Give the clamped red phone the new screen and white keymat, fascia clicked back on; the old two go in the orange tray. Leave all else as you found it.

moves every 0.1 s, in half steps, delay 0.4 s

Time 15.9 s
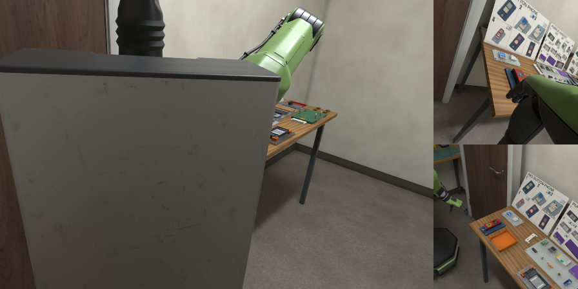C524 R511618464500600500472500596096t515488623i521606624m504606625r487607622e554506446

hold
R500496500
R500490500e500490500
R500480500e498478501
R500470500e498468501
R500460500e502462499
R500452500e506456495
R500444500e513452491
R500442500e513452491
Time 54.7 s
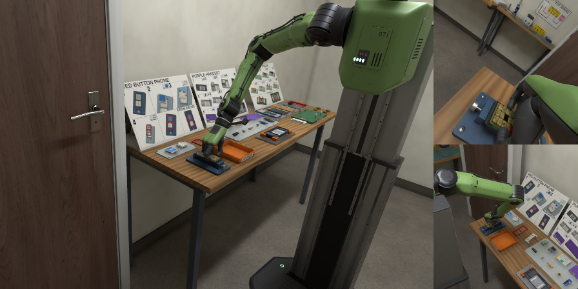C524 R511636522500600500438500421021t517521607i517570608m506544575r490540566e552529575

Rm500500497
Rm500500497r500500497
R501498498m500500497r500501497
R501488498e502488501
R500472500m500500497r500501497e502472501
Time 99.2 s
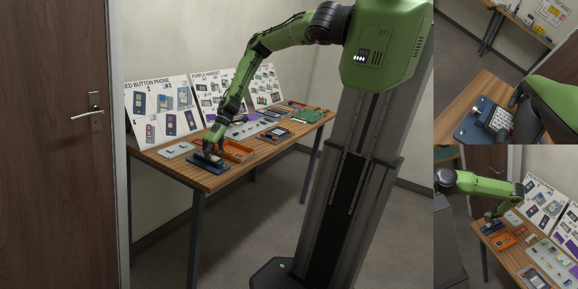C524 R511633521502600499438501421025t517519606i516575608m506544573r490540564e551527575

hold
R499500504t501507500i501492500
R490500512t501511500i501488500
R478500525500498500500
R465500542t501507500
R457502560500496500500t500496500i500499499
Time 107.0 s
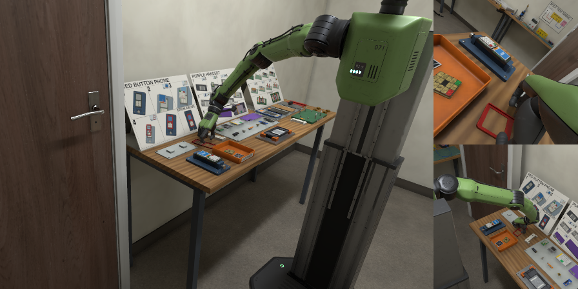C524 R504640574498600498450498413031t516515608i516579608m506543575r490540566e553537576

R498502499
R500512500e498514499
R500524500e500526500
R500530500e500530500
R500522500e500522500
hold
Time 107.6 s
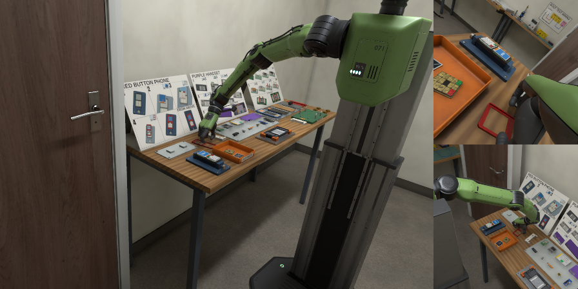C524 R504641574499600497450497413031t516515608i516579608m506543575r490540566e553537576

R500500500
hold
hold
Rt500504499i501495499
hold
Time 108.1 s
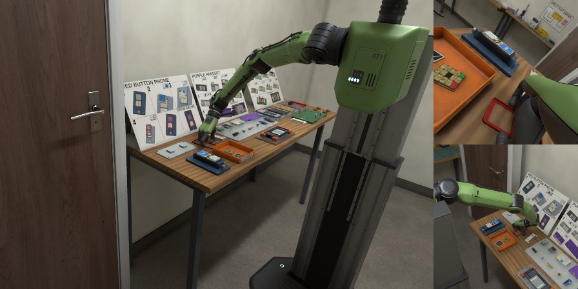C524 R504645574499600498450497413031t516515607i516579608m506543575r490540566e553542576

hold
Ri500499499
Rt500504499i500496499m500500498r500500498
Rt500505499m500500497r500500497
Rm500500497
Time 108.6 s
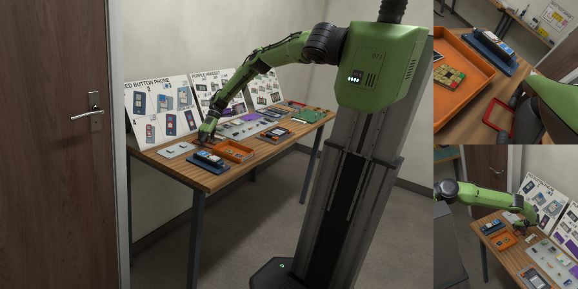C524 R504645574499600498450497413027t516517607i516576608m506543575r490540566e553542576

Rm500500497r500500497
Rm500500497r500500497
Rm500500497
hold
R501496498m500500498r500501499
R501486498e500486500
R501478498t500505499i501494499m500500497r500501498e500476500
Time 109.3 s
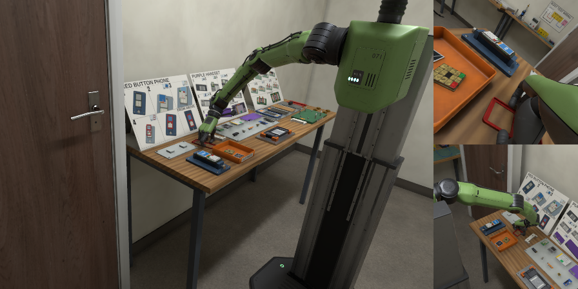C524 R504645574499600497450497413027t516518607i516576607m506544570r490540561e553542576

R500478500e500478500
Rt500506499i501493498m500500497r500501497e500488500
hold
R500500500
Rm500501499r500501499
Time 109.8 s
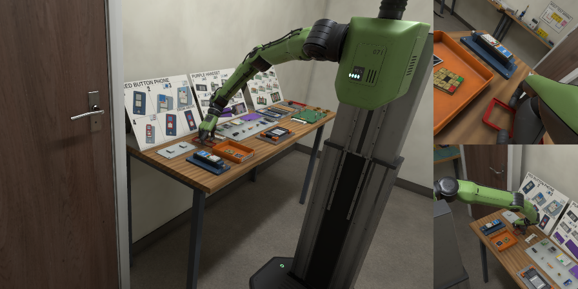C524 R504642574499600497450497413027t516518607i516576608m506544566r490541559e553540576

hold
hold
R501494498499502498500
R501488496494504492500
R504478493489508486500
R507474490487510481500
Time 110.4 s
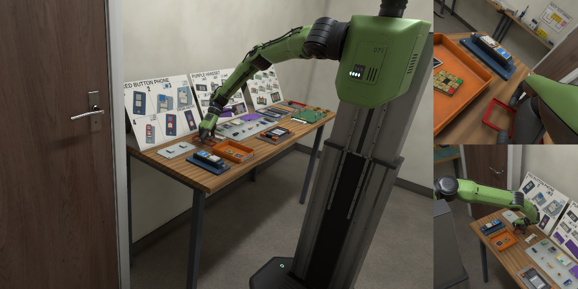C524 R504642574499600497450497413027t516518607i516576608m506544563r490543556e553539576

R511474484486512477500
R513478479484512477500
R514484473483512478500
R516492473487510481500
R515498477491506487500
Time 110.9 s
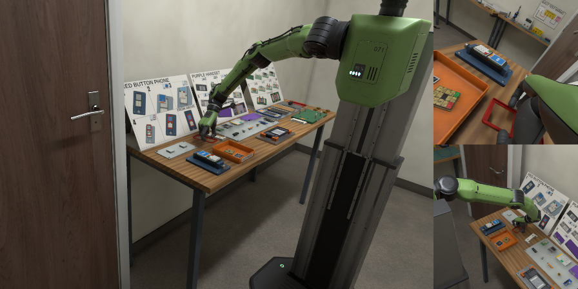C524 R505637572510599489445496417027t516518607i516576608m506545563r490543556e551536576

R512500481495504490500
R508502486495502494500
R505502491
hold
hold
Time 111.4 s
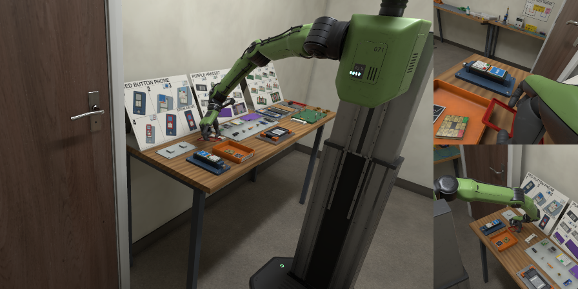C524 R510634566524594477437497422027t516518607i516576608m506545563r490543556e550535576

hold
R500506500e498506499
R500518500e498518499
R500528500e500528500
R499526502e500526500
hold
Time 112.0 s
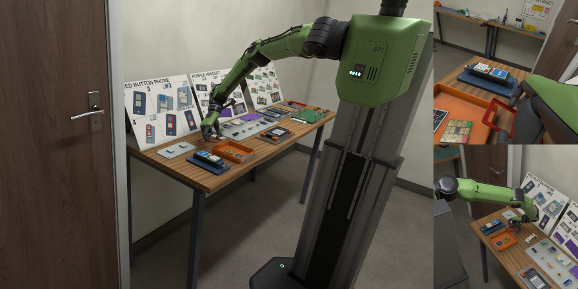C524 R511635564525594476436497423027t516518607i516576608m506545563r490543556e551535576

hold
R501500498
hold
hold
Rt500503499i500497499
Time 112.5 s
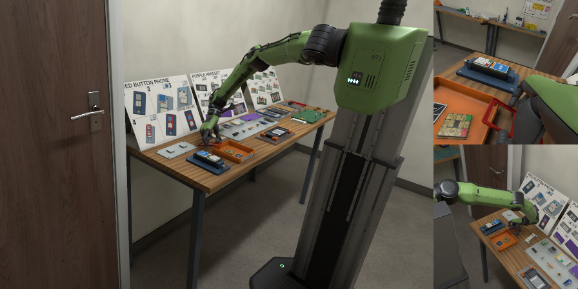C524 R511639564525594476437497423027t516518607i516576608m506545563r490543556e550540576

Rt500500501i500499500
Rt500498500i500502500
Rt499497501i499503501
Ri499503502
hold
Rt500499501m500499504r500498504
Rm500499507r500499505
Rm500498507r500499505
Rm500500506r500499505
Rm500500504r500499505
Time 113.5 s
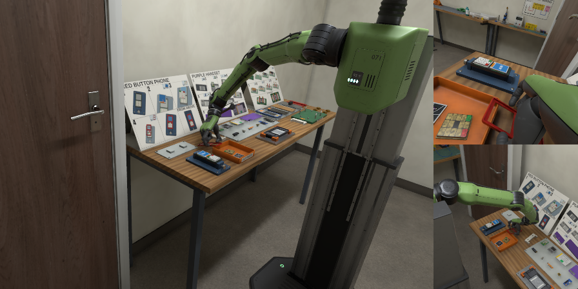C524 R511640564525594476437497423032t515515608i515579609m506545563r490543556e550540576

R500496500m500501503r500499504
R500486500e500486500
R500478500e500478500
R502480499e500478500
hold
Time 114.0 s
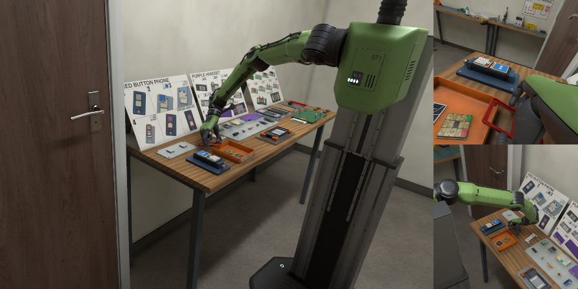C524 R511640564525594476437497423032t515514609i515580609m506543572r490541564e550540576

hold
hold
hold
hold
R499498498501496502500t501506498i501494498
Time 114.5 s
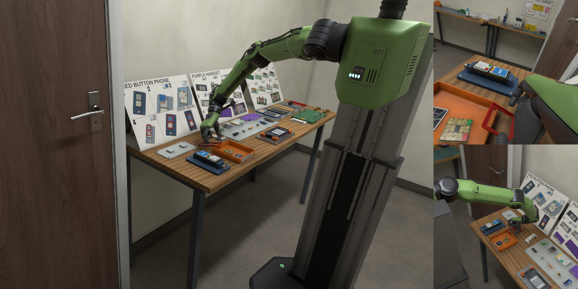C524 R511636564525594476437497423032t515514609i515580609m506544574r490540566e550536576

R497498497503492505500t502512498i502488498
R495500494
R493500494502498501500t501510499i501488500
R492500493502500501500i500495500
R492500493t500504500i500495500
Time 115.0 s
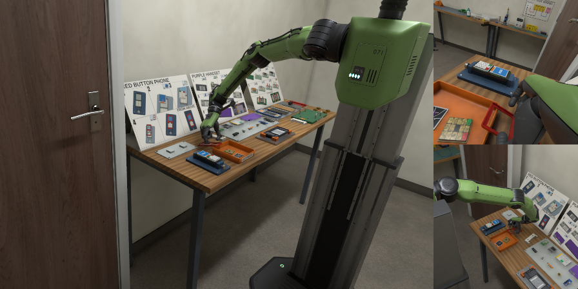C524 R511636564525594477438497422028t516517608i516576609m506544574r490540566e550536576

R492502491502500501500t500505500i500496500
R492502491502500501500t500496500i501496499
R493500494502500501500t500502498i501491497m500500498r500500498
R493500494t500502500i500499500m500500501r500500501
R493500494502500501500t500503500m500500501r500500501
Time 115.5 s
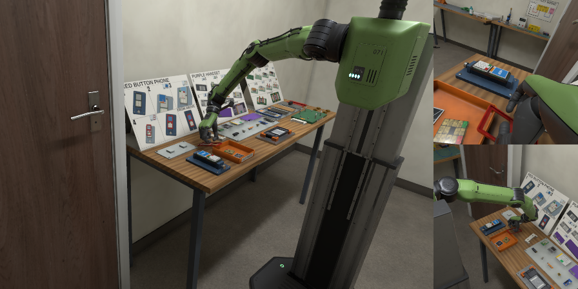C524 R509636562524595479439497421009t517530607i518564608m506544574r490540566e549536575

R493500494t501501500i500501501r500500501
R495500496t500501500i500502500
R499500498502500501500i500501500
R501504498
R502508499503500503500
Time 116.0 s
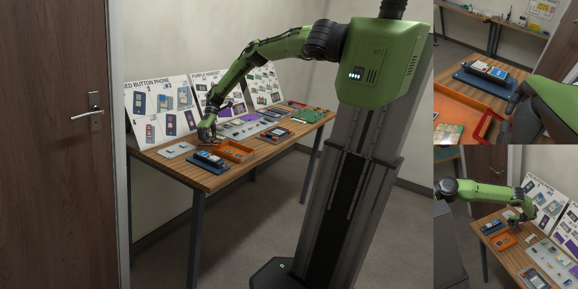C524 R507636561523595480439499421004t517533606i518560608m507544574r490540566e548535575

R505514497505500506500
R506518495505500506500
R506518493507500506500
R506518495507500506500
R505514497505500506500
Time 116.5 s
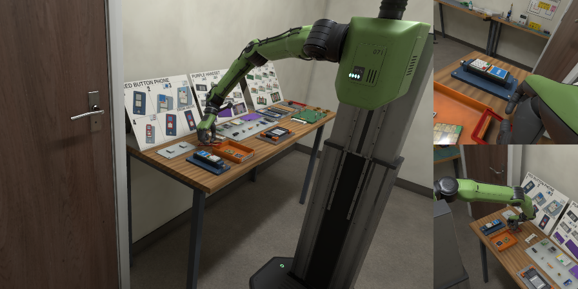C524 R507638560522596482439499420004t517533606i518560608m507544574r490540566e548535575

R503510497503500503500
hold
hold
hold
Rt500504500i500495500
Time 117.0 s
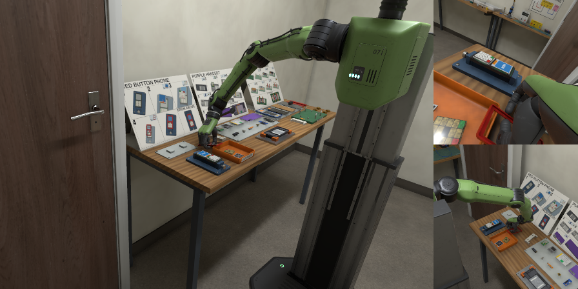C524 R508642559517598487439500420004t517533606i518560608m507544574r490540566e550536576

hold
Rt500504500
Ri500495500
Rt500502500i500495500
hold
Rt500503500
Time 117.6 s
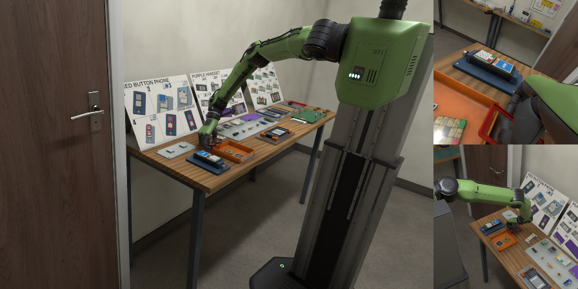C524 R508642559517598487439500420000t517537606i519556608m507544574r490540566e550536576

Rt500504500
Rt500504500
Rt500501499i500498499
Rt501501498i501497498m500500497r500500498
Rt501502498i501496498r500500497
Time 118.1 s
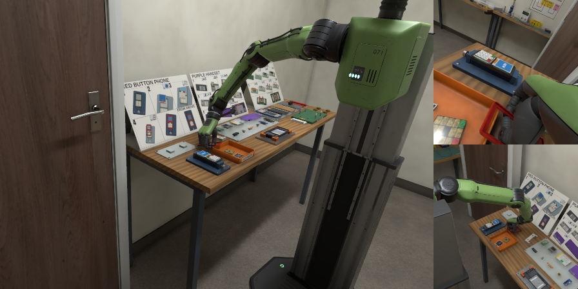C524 R508642559517598487439500420000t517539607i519552608m507544574r490540566e550536576

Rm500500497r500500497
Rm500500497r500500497
Rm500500497
Rr500501498
hold
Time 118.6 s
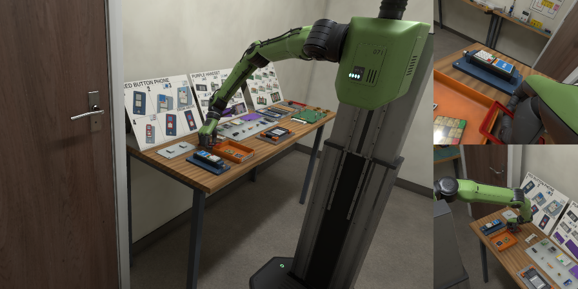C524 R508642559517598487439500420000t518540606i519551608m507544572r490540564e550536576

hold
R499500502
R499496502498502499500
R497490503495502496500
R498486506495500494500
R500482508495500494500
R500480513493500494500
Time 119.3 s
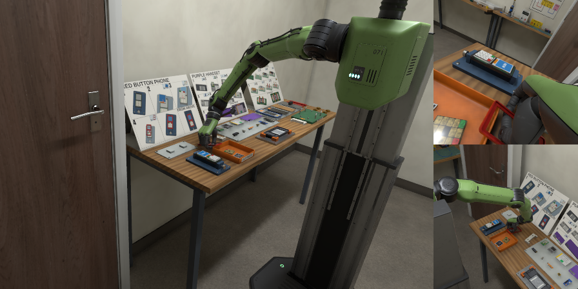C524 R508642559517598487439500421000t518540606i519551608m507544569r490541561e550536576

R504480516492500493500
R507480519493500494500
R509482519495500494500
R510486522495500496500
R514488523495500496500
